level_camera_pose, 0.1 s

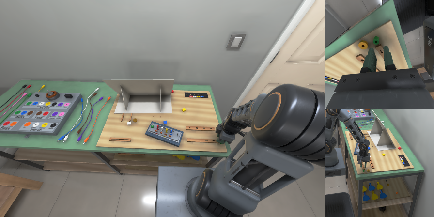R 310 598 290, -1 100 0, -37 -1 -93, 21. Base. Head 2 50. Camera 661, 0 77 64, 100 0 0
R577649322499600500463499407021 B500500500 E500500

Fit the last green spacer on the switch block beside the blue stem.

R583653321500600500463500407021
